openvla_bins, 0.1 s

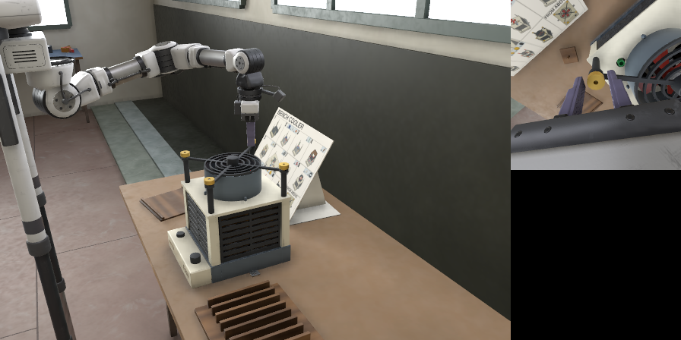R -12 -90 1302, 2 92 40, -3 40 -92, 35. Base. Camera 725, -2 -92 -40

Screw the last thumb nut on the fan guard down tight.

127 128 128 127 89 111 82 128 128 128
